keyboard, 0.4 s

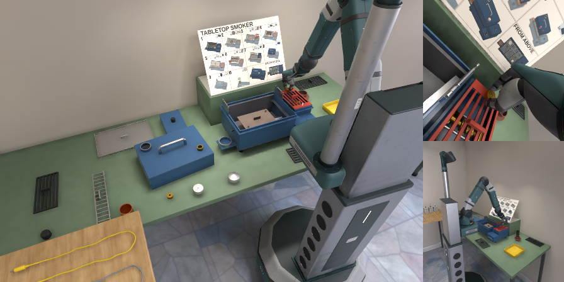R 362 805 1213, 10 99 3, -35 0 94, 7, tips 12 31 124, 16 63 125, 7 44 70. Base. Camera 960, -2 69 72, 100 3 0

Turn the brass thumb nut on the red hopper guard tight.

> k2 e10 j7 x7 thumb 2 2 0 middle 0 0 -4
